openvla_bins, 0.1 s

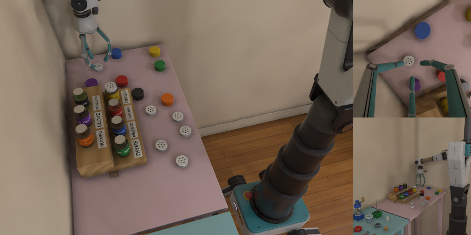R -316 -226 1122, 1 63 78, 71 54 -45, 52, tips 0 -32 199, 28 17 200, -28 16 199. Base. Camera 796, 0 -62 -79

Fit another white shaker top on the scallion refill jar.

128 129 131 128 128 128 74 128 128 128 128 128 128 128 128 128 128 128 128
